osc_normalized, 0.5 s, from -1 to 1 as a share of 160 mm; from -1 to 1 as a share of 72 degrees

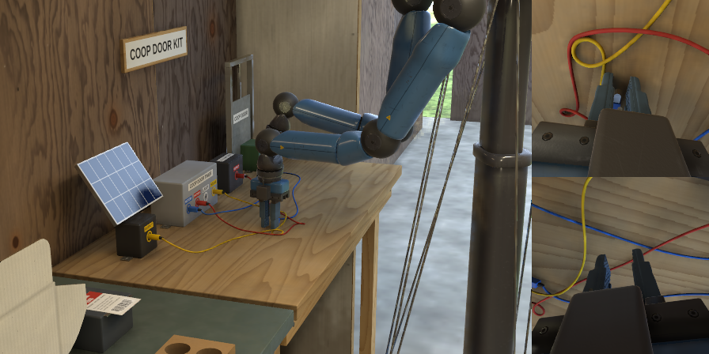R 487 -280 85, 31 0 -95, 0 -100 0, 30. L 481 -70 14, 0 0 -100, 85 -53 0, 19. Base. Camera 628 2016 732, -6 -96 -27, -100 7 -1

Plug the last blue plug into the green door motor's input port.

[0.000, 0.000, 0.000, 0.000, 0.000, 0.000, 0.36, -0.004, -0.013, 0.003, 0.000, 0.000, 0.000, 1.00, 0.000, 0.000, 0.000]
